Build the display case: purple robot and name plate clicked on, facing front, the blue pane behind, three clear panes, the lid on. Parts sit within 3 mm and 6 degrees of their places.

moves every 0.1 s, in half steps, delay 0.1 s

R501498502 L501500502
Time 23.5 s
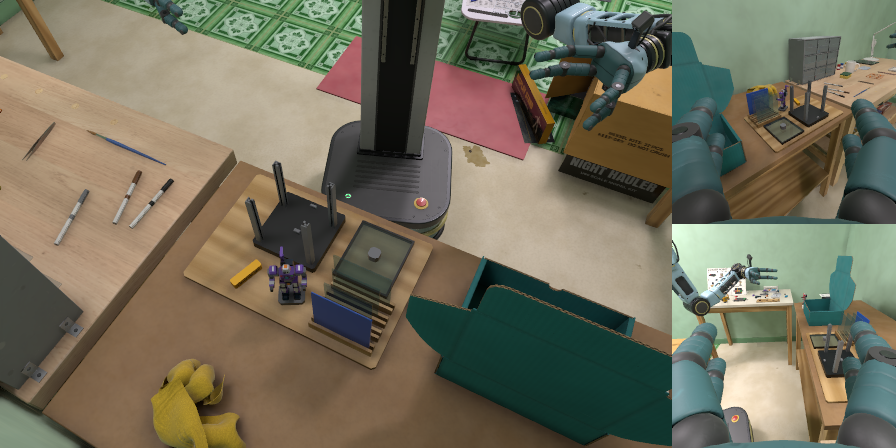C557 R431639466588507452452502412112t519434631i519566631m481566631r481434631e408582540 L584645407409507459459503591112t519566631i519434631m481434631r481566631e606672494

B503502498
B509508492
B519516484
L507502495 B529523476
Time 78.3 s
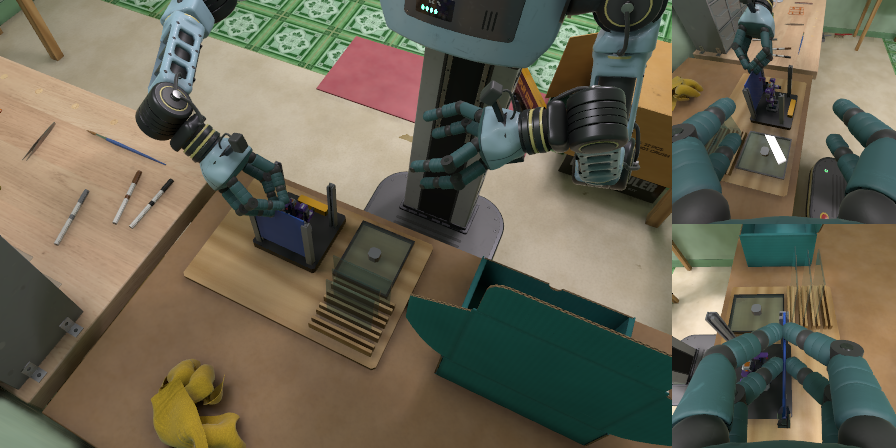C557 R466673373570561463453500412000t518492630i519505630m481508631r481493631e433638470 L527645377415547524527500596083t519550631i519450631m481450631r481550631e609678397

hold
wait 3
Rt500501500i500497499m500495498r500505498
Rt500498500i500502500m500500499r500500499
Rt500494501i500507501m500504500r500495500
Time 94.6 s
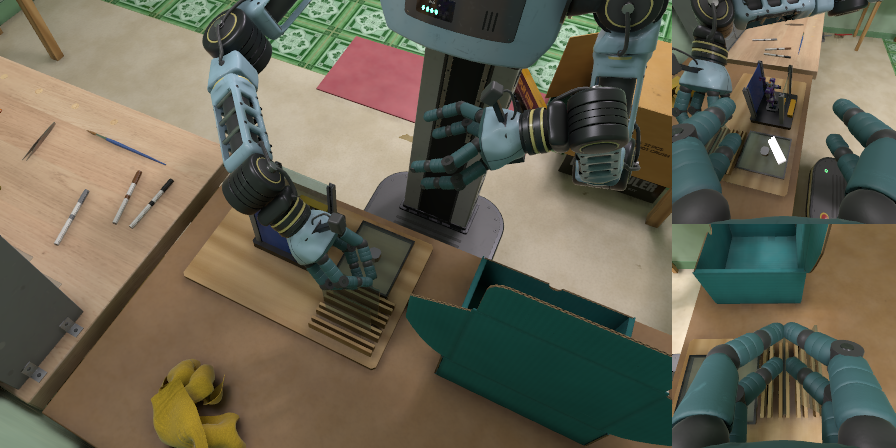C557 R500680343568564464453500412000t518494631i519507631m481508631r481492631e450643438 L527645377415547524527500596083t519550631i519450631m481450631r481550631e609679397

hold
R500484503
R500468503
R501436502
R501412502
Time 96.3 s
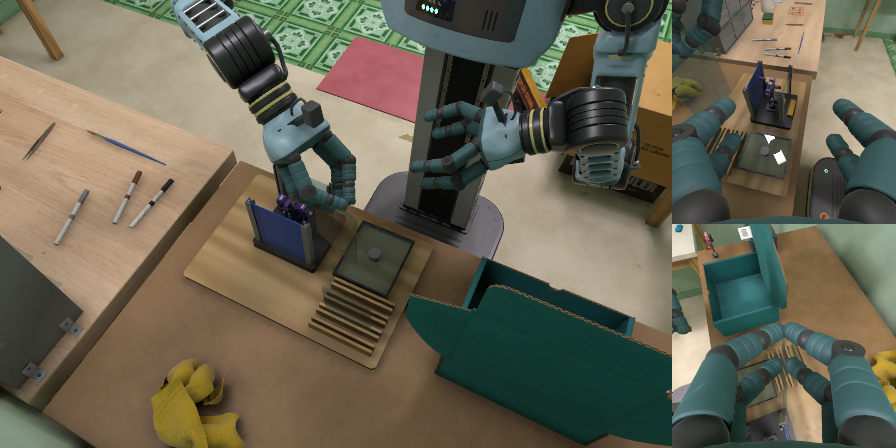C557 R491639352550564442425499434000t518494631i519507630m481508631r481492631e436625450 L527645377415547524527500596083t519550631i519450631m481450631r481550631e609678397

R480498547502554499500
R481500546502556499500
R484500546500558500500
R486500544500560500500i500497498
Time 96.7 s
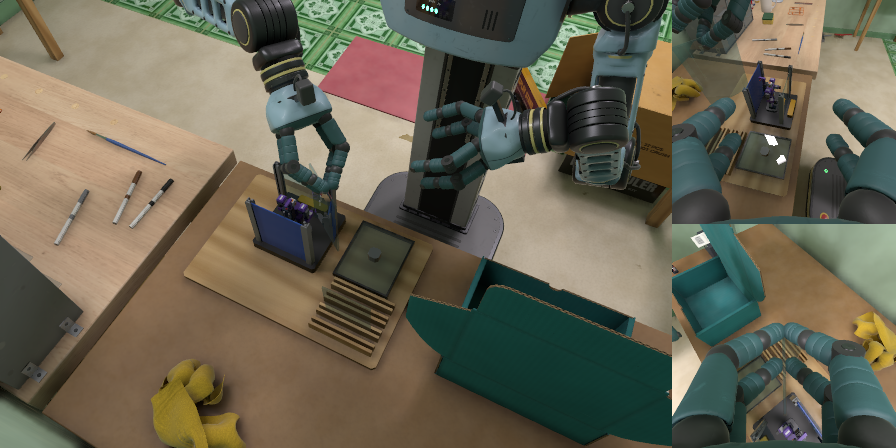C557 R487639359529564429408500462000t518494631i519507630m481508631r481492631e432623460 L527645377415547524527500596083t519550631i519450631m481450631r481550631e609678397

R487498543501560502500
R489498542502560499500
R492498539500558500500i500497499
R495498537500556500500t500501499
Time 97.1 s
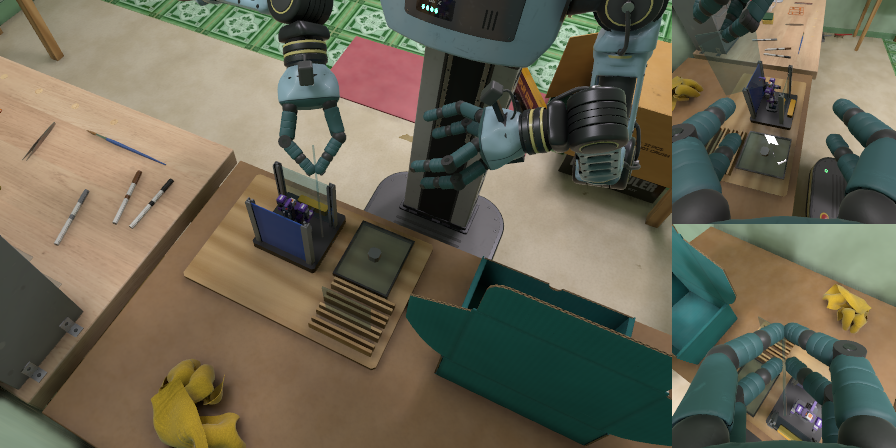C557 R484639366503564423400500497000t518494630i519507630m481508631r481492631e431621462 L527645377415547524527500596083t519550631i519450631m481450631r481550631e609678397

R498500531501554502500
R500504527503550500500e516492449
R500510524501544502500e519490452
R500512521500538500500 Le499500498
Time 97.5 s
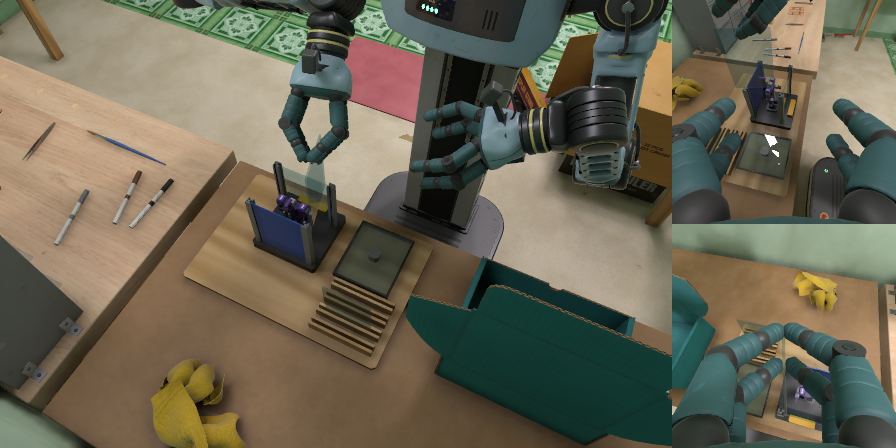C557 R483639372479564426404500528000t518493630i519507630m481508631r481492631e433620456 L527645377415547524527500596083t519550631i519450631m481450631r481550631e609678397

R502516517500534500500t500502500
R502516514500528500500t500503500i500496499
R501510507501518502500
hold
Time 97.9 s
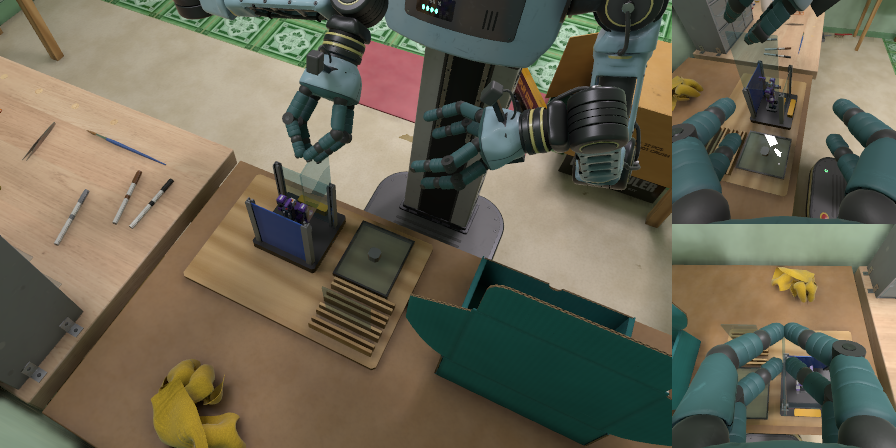C557 R482641375465564431411500546000t518494631i519507630m481508631r481492631e436621449 L527645377415547524527500596083t519550631i519450631m481450631r481550631e609678397

Rt500502499
R501500504
hold
hold
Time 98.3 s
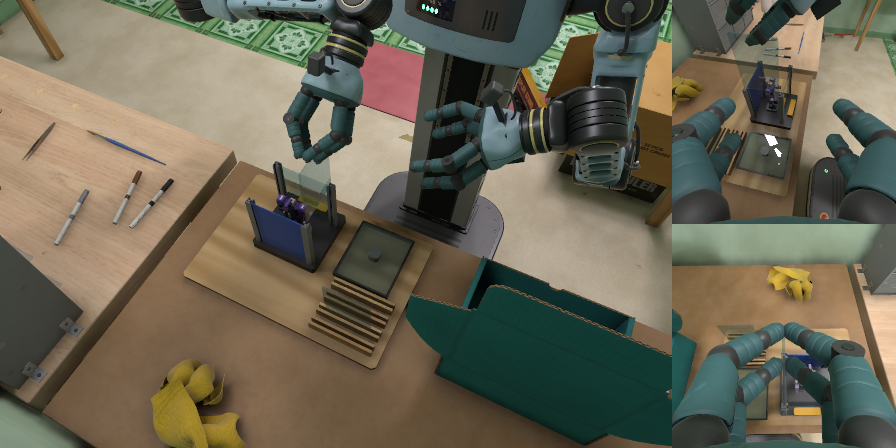C557 R482642375463564433412500548000t518494631i519507631m481508631r481492631e437621448 L527645377415547524527500596083t519550631i519450631m481450631r481550631e609678397

hold
Ri500497498
hold
hold
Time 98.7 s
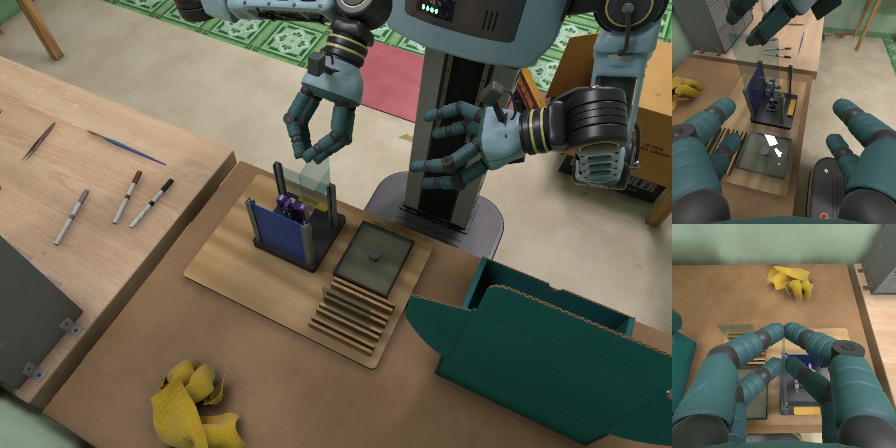C557 R482642375463564433412499547000t518494631i519507631m481508631r481492631e437621448 L527645377415547524527500596083t519550631i519450631m481450631r481550631e609678397

hold
hold
hold
hold
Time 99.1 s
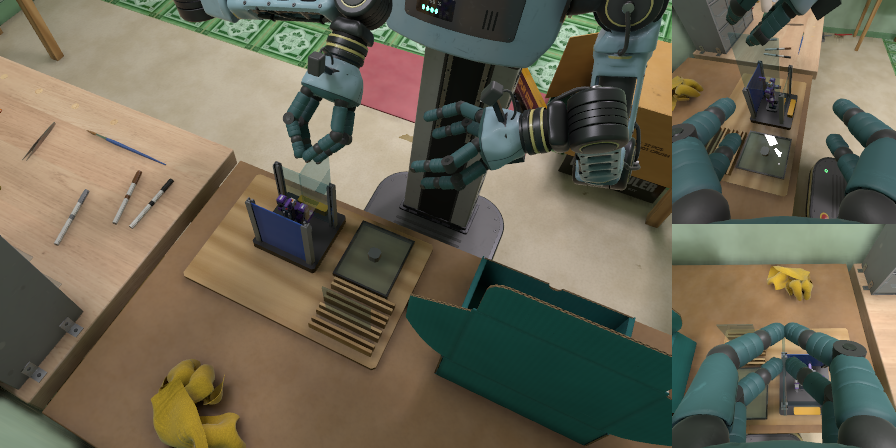C557 R482642375463564433412499547000t518494631i519507630m481508631r481492631e437621448 L527645377415547524527500596083t519550631i519450631m481450631r481550631e609678397

hold
hold
hold
hold
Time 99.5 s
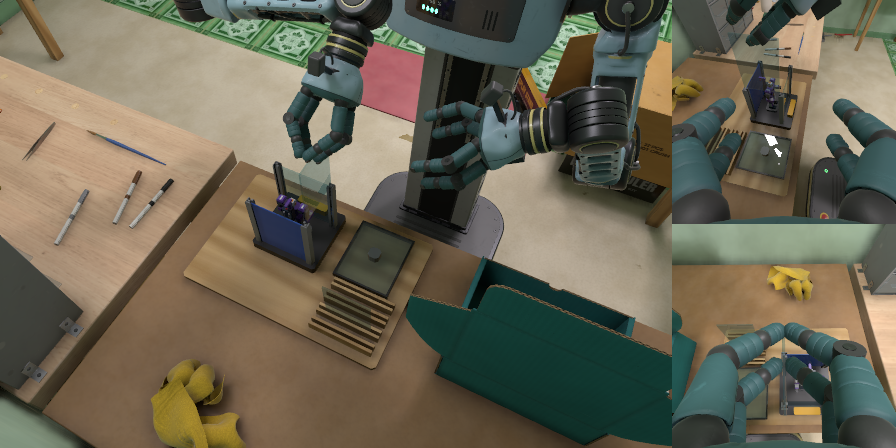C557 R482642375463564433412499547000t518494631i519507630m481508631r481492631e437621448 L527645377415547524527500596083t519550631i519450631m481450631r481550631e609678397

R501502502
R503506503
R503510503i500496499
R501512504
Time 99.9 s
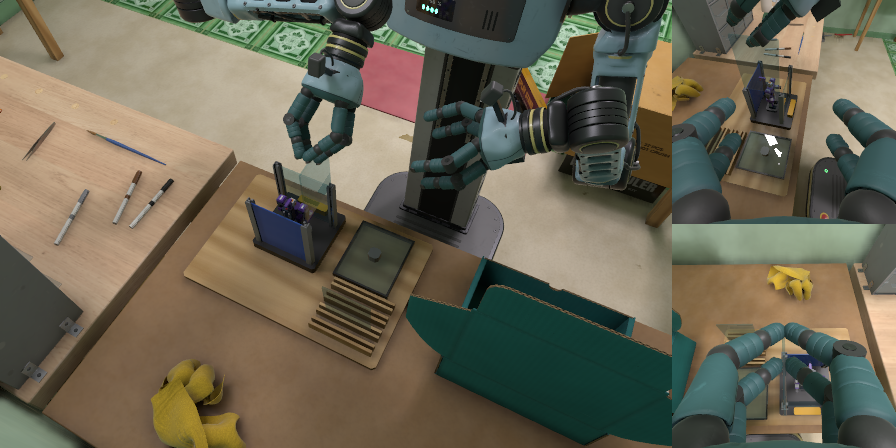C557 R482643375463564433412499547000t518494631i519507630m481508631r481492631e437621448 L527645377415547524527500596083t519550631i519450631m481450631r481550631e609678397

R500512503
R500510503
hold
R501502502
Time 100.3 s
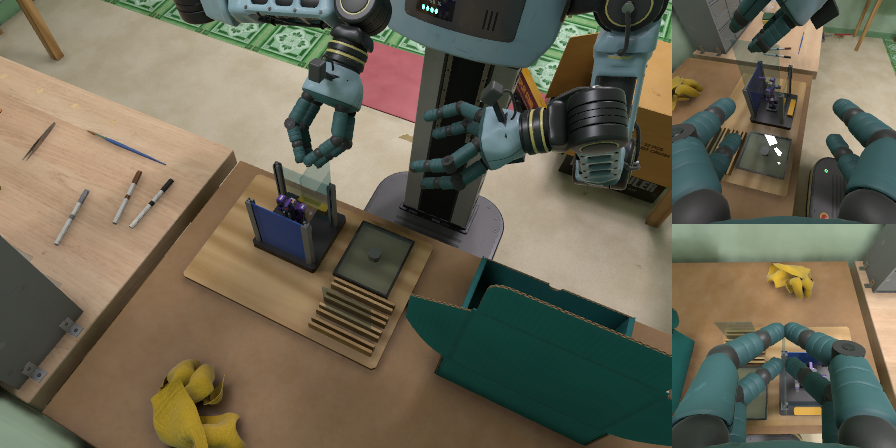C557 R482645375463564433412499547000t518494631i519507631m481508631r481492631e437622448 L527645377415547524527500596083t519550631i519450631m481450631r481550631e609678397

hold
hold
R501512502
R501530502
R500558503
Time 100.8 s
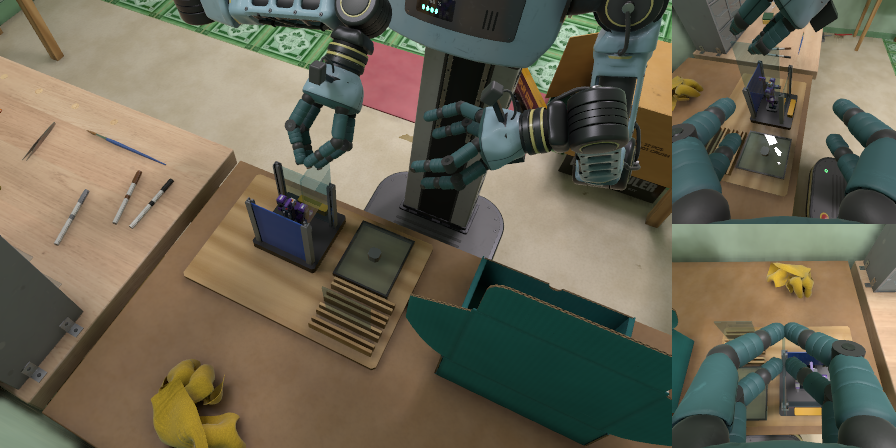C557 R482646375463564433412499547000t518494631i519507631m481508631r481492631e437622448 L527645377415547524527500596083t519550631i519450631m481450631r481550631e609678397

R501582502
R501598502i500497498
R503604503t500501499
R503594503
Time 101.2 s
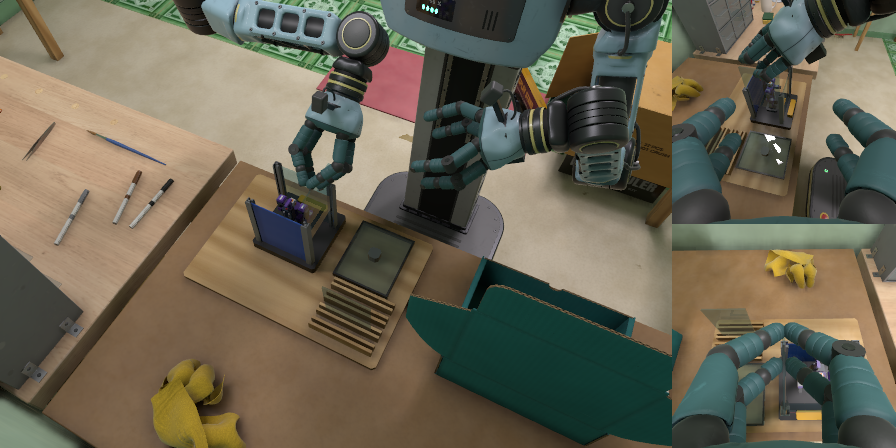C557 R482661375463564433412499548000t518494631i519507630m481508631r481492631e437628450 L527645377415547524527500596083t519550631i519450631m481450631r481550631e609678397

R503580503
R501556502i500497499
R501538504
hold
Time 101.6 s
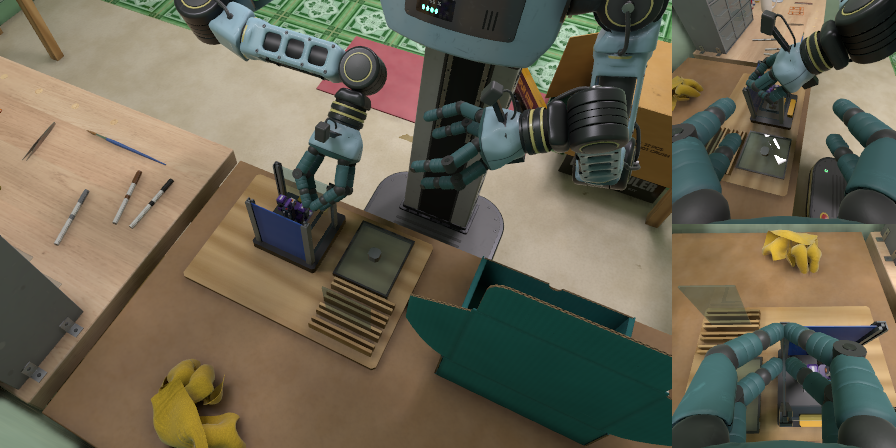C557 R482674375463564433412499548000t518494630i519507630m481508631r481492631e438634451 L527645377415547524527500596083t519550631i519450631m481450631r481550631e609678397

R500508503t500503499i500496499
R501500502
hold
hold
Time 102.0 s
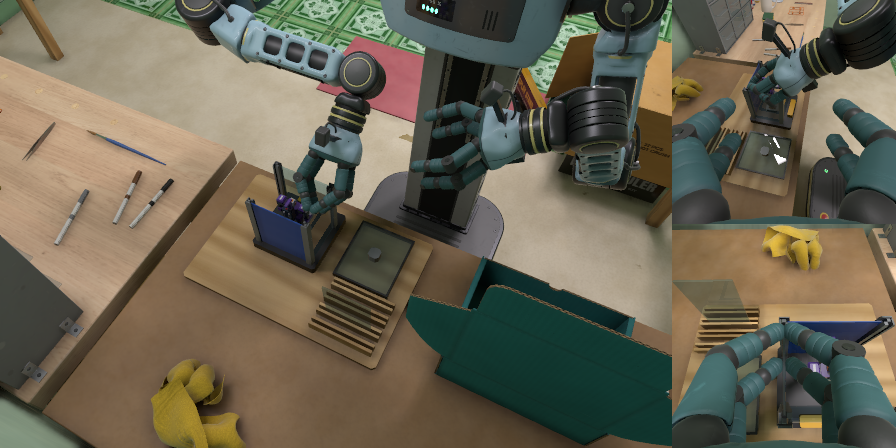C557 R482676375463564433412499548000t518494630i519507630m481508631r481492631e438635452 L527645377415547524527500596083t519550631i519450631m481450631r481550631e609678397

hold
Rt500501499i500497498m500496498
Rt500499500i500499499m500498499r500502499
Rt500495501i500504500m500503500r500497500
Rt500493501i500507501m500506500r500494500
Rm500506500
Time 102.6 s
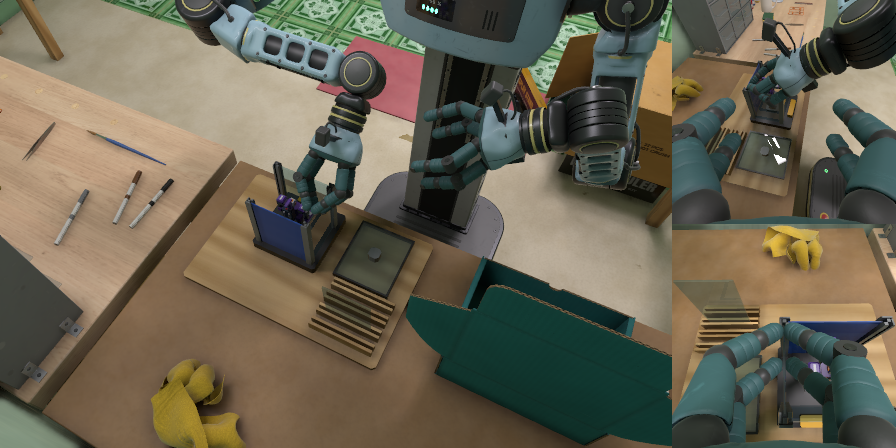C557 R483676375463564433412499547001t518491631i519508630m481509631r481491631e438635452 L527645377415547524527500596083t519550631i519450631m481450631r481550631e609678397

hold
Rm500502500
hold
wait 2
R501482502
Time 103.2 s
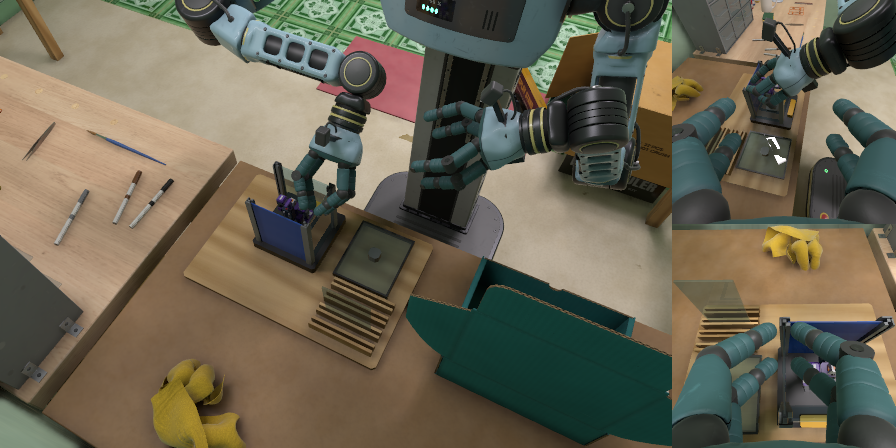C557 R483676375463564433412499547011t518486631i519514631m481514631r481486631e438635452 L527645377415547524527500596083t519550631i519450631m481450631r481550631e609678397

R500464500502498499500t500498500i500502500m500502500r500498500
R503450492506488500500
R507450481510476499500i500502500
R510460472514466498500
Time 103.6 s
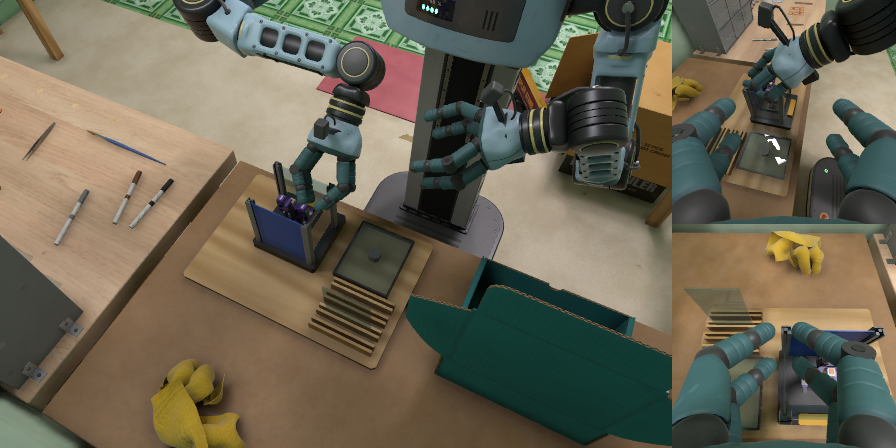C557 R483670374466565433410499544014t518485631i519515631m481516631r481485631e437633452 L527645377415547524527500596083t519550631i519450631m481450631r481550631e609678397

R511476467519460497500
R512488465519458497500
R512494465519456497500
R512496465519456497500
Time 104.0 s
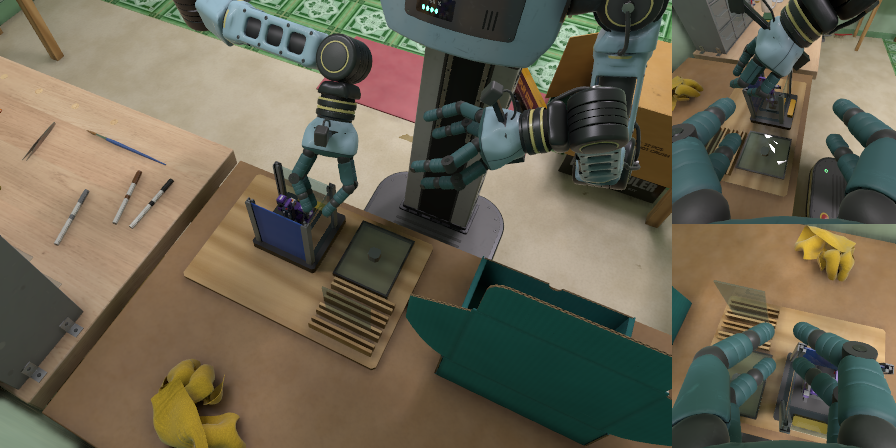C557 R485666368483573434402496522015t518484631i519516631m481516631r481484631e436628452 L527645377415547524527500596083t519550631i519450631m481450631r481550631e609678397

R511498464519456497500
R512500463516456497500
R514500461513454497500
R514502461509454498500
